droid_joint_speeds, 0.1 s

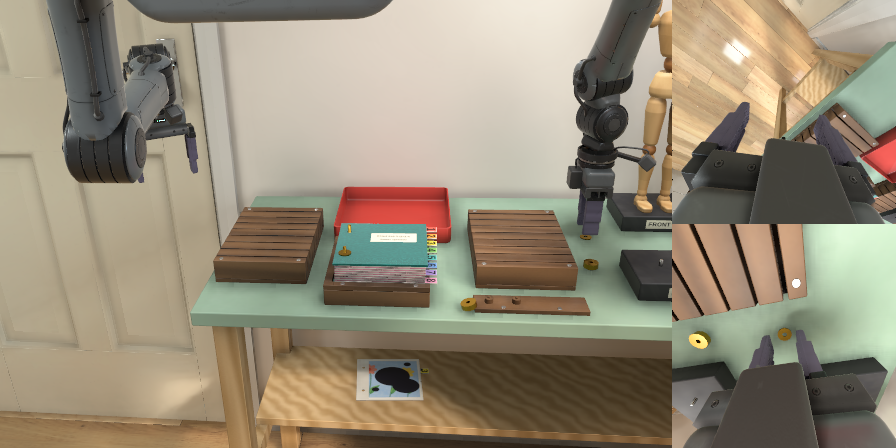R joints 65 48 -121 60 -38 7 20, 441 -485 30, 0 0 -100, 100 1 0, 34. L joints -2 3 8 103 16 -102 7, 410 333 147, 0 0 -100, 50 -87 0, 94. Torso joints 531. Base. Camera -773 -166 599, 90 13 -43, 12 -99 -4

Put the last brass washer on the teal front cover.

[-0.04, -0.05, 0.01, -0.08, 0.02, 0.03, 0.00, 0.63, 0.00, 0.00, 0.00, 0.00, 0.00, 0.00, 0.00, 0.00, -0.001, 0.000, 0.000, 0.00]
